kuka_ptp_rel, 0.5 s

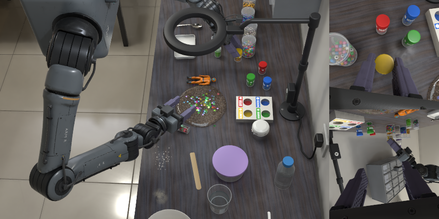R joints -19 46 -45 114 1 9 12, 294 -56 164, 56 79 -25, -82 57 -4, 60. L joints -6 31 -11 101 -34 -42 -140, 478 264 100, 54 -19 -82, -33 -94 0, 31. Torso joints 527. Base. Camera 421 -1015 1498, -12 57 -81, 99 10 -8

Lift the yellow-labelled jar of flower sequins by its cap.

R: PTP_REL {A1 10.73, A2 -15.91, A3 -5.28, A4 -13.51, A5 -1.42, A6 -3.19, A7 -8.36}
L: PTP_REL {A1 -8.90, A2 -1.22, A3 -6.50, A4 14.77, A5 14.82, A6 -3.47, A7 -7.77}
L: GRIP(0.9)
SET_torso({t1 -1.2})
